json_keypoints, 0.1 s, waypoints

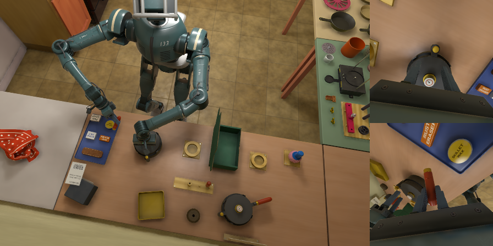R 488 -109 114, 21 49 -85, -65 -58 -49, 21. L 585 100 105, 14 4 -99, 29 -96 0, 50. Base. Camera 885 367 1335, -37 -8 -92, -28 96 3
{"right": {"points": [463.2, -167.5, 216.2, 501.4, -96.8, 124.6, 474.6, -120.7, 104.3]}, "left": {"points": [568.5, 94.7, 224.1, 595.1, 66.2, 105.3, 574.9, 133.7, 105.5]}, "base": [0.0, 0.0, 0.000]}

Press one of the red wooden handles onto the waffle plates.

{"right": {"points": [429.1, -143.1, 209.8, 462.5, -86.8, 108.7, 453.1, -102.1, 99.1]}, "left": {"points": [597.0, 107.5, 219.0, 625.7, 79.6, 100.6, 603.4, 145.7, 100.2]}, "base": [0.0, 0.1, 0.001]}
